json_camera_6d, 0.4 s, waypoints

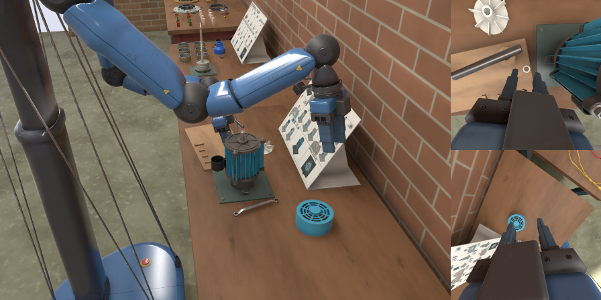R 263 -18 1002, 22 90 39, -64 43 -64, 46. L 11 -30 1516, 28 81 51, -7 55 -83, 33. Base. Camera 906, -2 -84 -55
{"right": {"position": [0.263, -0.018, 1.002], "rotation": [0.738, 0.108, -0.666, -0.639, 0.429, -0.638], "gripper": 0.046}, "left": {"position": [0.011, -0.030, 1.516], "rotation": [0.956, -0.201, -0.212, -0.069, 0.549, -0.833], "gripper": 0.033}, "base": [0.000, 0.000, 0.000]}

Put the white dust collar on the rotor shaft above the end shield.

{"right": {"position": [0.263, -0.018, 1.002], "rotation": [0.738, 0.109, -0.666, -0.639, 0.429, -0.638], "gripper": 0.046}, "left": {"position": [0.017, 0.032, 1.551], "rotation": [0.959, -0.192, -0.208, -0.072, 0.545, -0.836], "gripper": 0.034}, "base": [0.000, 0.000, 0.000]}
